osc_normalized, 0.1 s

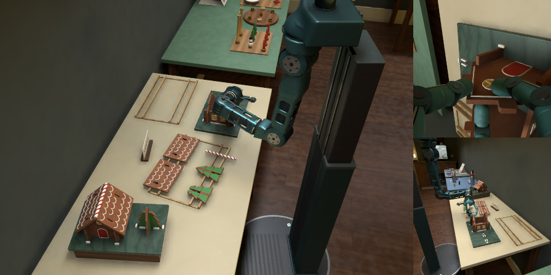R 257 -357 136, -9 -70 -71, 63 51 -58, 25, tips 0 -21 153, 18 10 153, -18 10 153. Base. Camera 374 1147 1284, 0 -74 -68, -100 0 0

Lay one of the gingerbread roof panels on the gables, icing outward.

[0.013, 0.040, 0.034, -0.002, -0.025, 0.001, 0.63, 0.000, -0.018, 0.002, 0.010, 0.004, -0.001, -0.008, 0.006, -0.001, 0.000, 0.000, 0.000]
